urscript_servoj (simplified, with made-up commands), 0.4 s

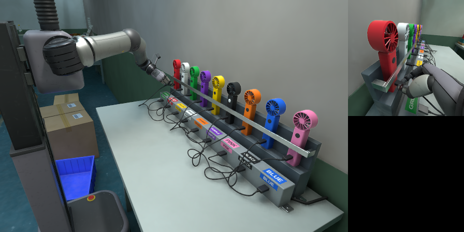R joints 101 -19 49 59 79 94 10, 575 66 924, 71 -10 -70, -14 -99 0, 0, tips 14 32 104, 13 51 105, 5 38 53, -9 36 47. Torso joints 769. Base. Camera 30 -934 1269, 45 78 -43, 87 -49 1
servoj([1.7578, -0.3377, 0.8539, 1.0355, 1.3858, 1.6345, 0.1827])
rq_move(255)
set_thumb([0.014, 0.032, 0.104])
set_index([0.013, 0.051, 0.105])
set_middle([0.005, 0.038, 0.053])
set_ring([-0.009, 0.036, 0.047])
set_torso([0.769])
set_base([0.000, 0.000, 0.0000])

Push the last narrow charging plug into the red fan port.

servoj([1.7726, -0.3223, 0.8577, 1.0778, 1.3844, 1.6358, 0.2076])
rq_move(244)
set_thumb([0.014, 0.028, 0.104])
set_index([0.013, 0.054, 0.106])
